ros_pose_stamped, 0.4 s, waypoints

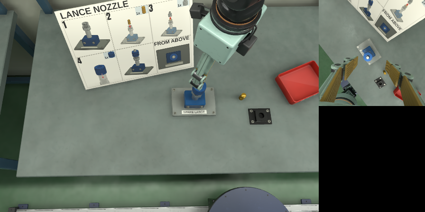R 577 325 251, 0 0 -100, 75 -67 0, 96. Camera 276 473 894, 30 -1 -96, -3 -100 0
pose: {position: {x: 0.5769, y: 0.3247, z: 0.2512}, orientation: {x: -0.913, y: -0.409, z: -0.002, w: 0.001}}
gripper: {position: 0.0957}

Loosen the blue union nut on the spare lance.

pose: {position: {x: 0.5643, y: 0.3382, z: 0.1600}, orientation: {x: -0.916, y: -0.400, z: 0.001, w: -0.001}}
gripper: {position: 0.0578}
